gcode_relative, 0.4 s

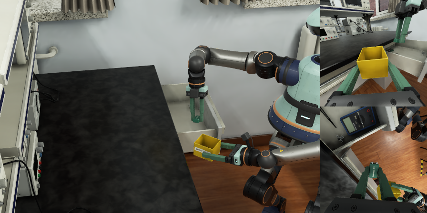R 396 -364 231, 19 19 -96, -26 96 13, 25. L 514 -230 204, 5 -98 -21, -100 -5 -1, 70. Camera 1763 427 1306, -68 -49 -54, -58 81 0

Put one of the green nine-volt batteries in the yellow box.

T1 G91 G1 X57.8 Y59.3 Z31.8 A-3.1 B1.2 C-5.8 S0.4
T2 G91 G1 X0.0 Y0.0 Z0.0 A0.0 B0.0 C0.0 S67.0
